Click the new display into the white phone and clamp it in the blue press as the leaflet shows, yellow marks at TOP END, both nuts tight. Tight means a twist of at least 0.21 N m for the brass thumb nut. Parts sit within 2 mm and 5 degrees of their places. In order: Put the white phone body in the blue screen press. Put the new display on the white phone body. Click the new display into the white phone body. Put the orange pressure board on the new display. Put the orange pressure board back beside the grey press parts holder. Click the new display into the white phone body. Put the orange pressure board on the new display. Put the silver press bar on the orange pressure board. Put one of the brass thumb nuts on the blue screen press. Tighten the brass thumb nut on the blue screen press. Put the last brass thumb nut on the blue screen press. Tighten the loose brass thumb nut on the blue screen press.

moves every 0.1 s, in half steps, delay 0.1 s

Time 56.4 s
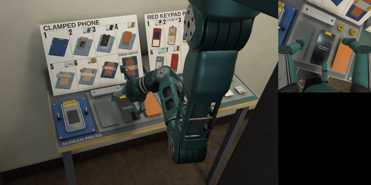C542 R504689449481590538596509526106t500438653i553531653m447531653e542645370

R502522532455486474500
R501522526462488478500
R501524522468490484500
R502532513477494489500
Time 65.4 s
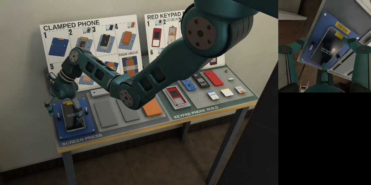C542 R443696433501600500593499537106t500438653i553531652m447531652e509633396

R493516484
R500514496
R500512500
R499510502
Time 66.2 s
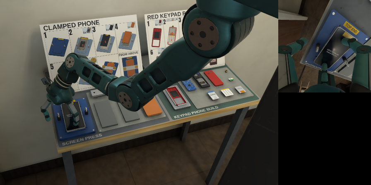C542 R442698431501600501593499537107t500438653i553530652m446531652e508632395

R503522499i501501501
Rm501499501
Rm501499502
hold
Ri502501502m502499502
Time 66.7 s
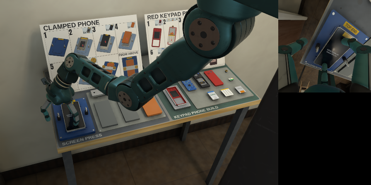C542 R442698431501600501593499537106t500438653i552530652m446531652e508632396

hold
R503524499i503502501
R503526499
R503528499
Rm503498501
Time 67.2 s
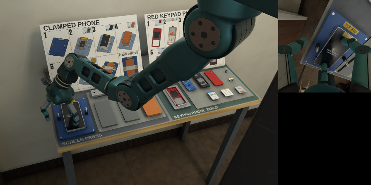C542 R442698431501600501593498537106t500438653i552530653m446531652e507632396

Ri504502500
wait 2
R504510498i505503500
R504492498
R506466501500500504500
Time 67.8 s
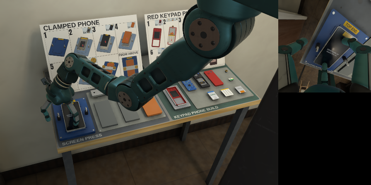C542 R442698431502600500593498537107t500438653i556532653m448530653e508633395

R513444505506502506500i499499500
R538446506518508506500i497498500m499501500
R561460510526514506500m498501499
R576474512534516509500
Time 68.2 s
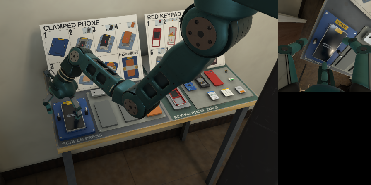C542 R449688432498599511595499532106t500438653i554531653m448530653e517638389

R580482517538516511500
R582486518537516512500
R586486520537518512500
R590486520535516511500
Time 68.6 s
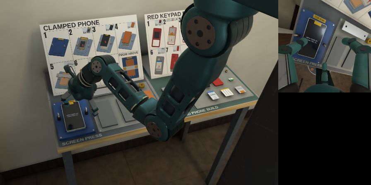C542 R466684437492593537598500520107t500438653i554531653m447531652e534645374

R593488520532514512500
R596492522530512513500
R600496524528512512500
R606498525524510510500
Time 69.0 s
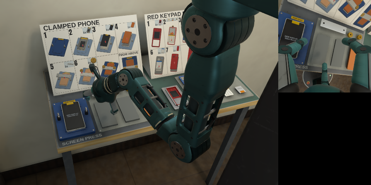C542 R485682442488582556599506512107t500438653i554531653m447531652e548645359

R608500526520508509500
R603502526517506507500
R596504526513506505500
R586506523510504503500
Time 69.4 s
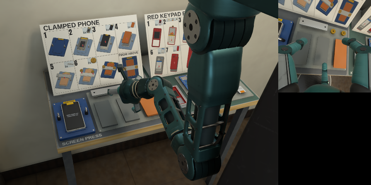C542 R507681447486574566599511508107t500438653i554531653m447531652e548643346

R574506520508504502500
R561506515506502501500
R548506512504502500500
R536502510
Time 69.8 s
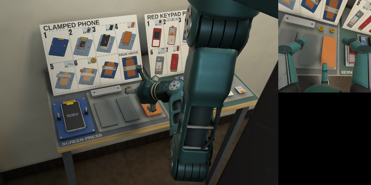C542 R520682450485570570599513508107t500438653i554531653m447531652e542643345

R524502507500502500500
R512502503
hold
R500500500
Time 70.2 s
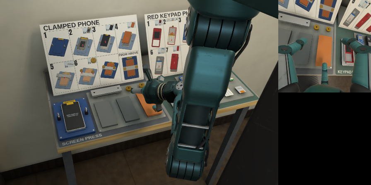C542 R523683451486570570599513507107t500438653i554531653m447531652e540643346

hold
R501500503
R503502506493498496500
R503508511484494491500
R502514520471488486500
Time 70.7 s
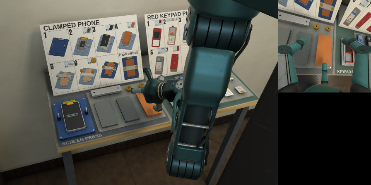C542 R524683452487574566599510508107t500438653i554531653m447531652e541644350

R504520528460484481500
R508522535450482478500
R508524535446480478500
R508524535448478479500
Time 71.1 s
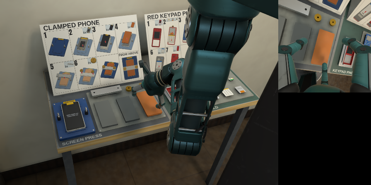C542 R525689457492592538598500519107t500438653i554531653m447531652e543645374

R507522532452478483500
R506522529457482486500
R505524524464484490500
R503532515475490495500
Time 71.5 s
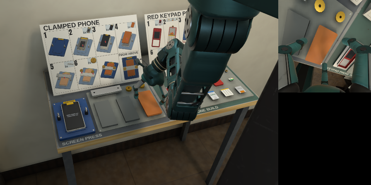C542 R527694462499600507595499533107t500438653i554531653m447531652e543639398

R502538508486494496500
R502536501494498499500
R500526500
R500514500500500500500
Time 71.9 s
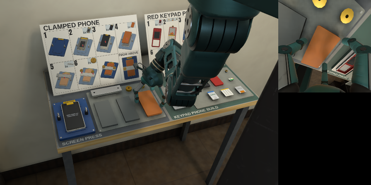C542 R527701463500600500594500535107t500438653i554531653m447531652e543637404

hold
R500500500
hold
Rt500502500i498499500m503499500
Rt500504500i496498500m504497500
Rt500504500
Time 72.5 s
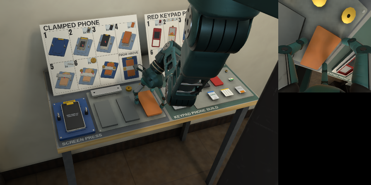C542 R527701463500600500594500535105t500439653i553531653m448530652e543637404

Rt500503500i496498500m505497500
Rt500502500i496498500m504497500
Rt500502500i496498500m504497500
Rt500502500i496498500m504497500
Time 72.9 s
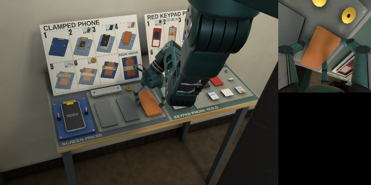C542 R527701463500600500594500535095t500443653i549528653m453527652e543637404

Rt500503500i496498500m504497500
Rt500499500i496498500m504497500
Ri499500500m504497500
hold
Rm504498500
Rt500501500m501500500
Rt500505500i495497500m505497500
Rt500509500i490494499m509495499
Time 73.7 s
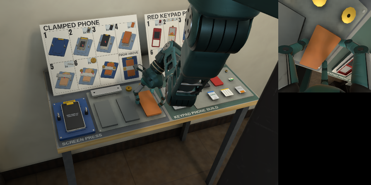C542 R527701463500600500594500535090t500442653i545526653m457525653e543637404

hold
R500498500t500509499m509495498
R498484499i495497499
R492470498m507495499
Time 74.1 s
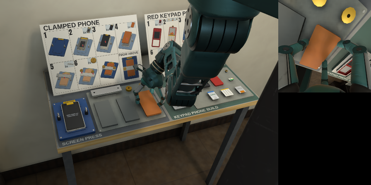C542 R527701463500600500594500535083t500443653i541523652m460523652e543637404

R470464492m506496499
R446466482
R417476472i496496500m505495500
R399486466i496496500m505495500
